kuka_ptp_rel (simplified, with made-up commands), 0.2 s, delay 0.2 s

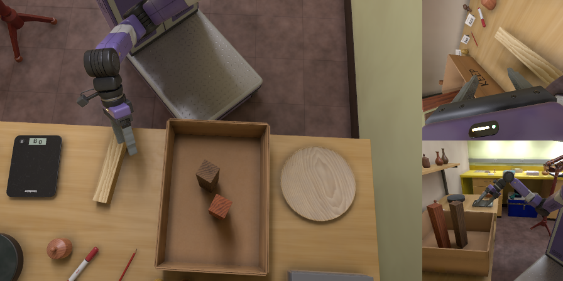R joints 136 46 -60 118 -116 87 50, 463 -521 931, 60 -34 -72, -79 -12 -60, 80. Torso joints 352. Camera 818 -466 1925, -20 15 -97, 62 78 -1

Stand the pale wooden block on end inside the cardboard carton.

PTP_REL {A1 2.57, A2 -0.62, A3 -3.10, A4 0.14, A5 -3.89, A6 -2.04, A7 -8.29}
